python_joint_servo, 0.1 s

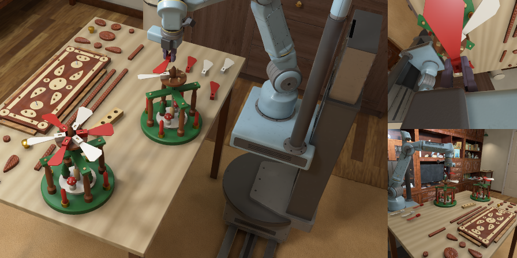R joints -29 20 25 77 -45 108 -65, 394 344 296, 0 -7 -100, 100 -9 0, 15. Torso joints 373. Base. Camera -42 1494 1163, 20 -69 -69, -93 -35 8
arm.servo_j([-0.512, 0.342, 0.441, 1.340, -0.784, 1.884, -1.142])
arm.gripper.move(0.015)
torso.move(0.373)
base.move(0.000, 0.000, 0.000)

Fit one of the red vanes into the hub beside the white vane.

arm.servo_j([-0.549, 0.371, 0.464, 1.365, -0.773, 1.817, -1.114])
arm.gripper.move(0.000)
